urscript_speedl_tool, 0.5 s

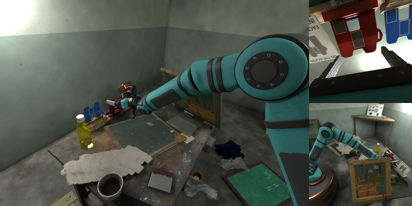R -198 443 772, -81 17 55, -56 0 -83, 110. Camera 569, 3 52 86, 100 -6 0

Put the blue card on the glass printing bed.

speedl(in_tool([-0.007, 0.063, -0.074, 0.00, -0.01, 0.00]), a=5)
rq_move(0)
